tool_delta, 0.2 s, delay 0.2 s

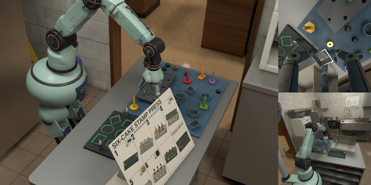R 81 1079 1393, 1 100 -1, 99 -1 -15, 40, tips 0 -32 146, 19 11 144, -27 16 146. Base. Camera 1211, 1 61 79, 100 -2 0

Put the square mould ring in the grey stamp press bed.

R434426517501499484485t500510497i497498499m509489496 B500500500
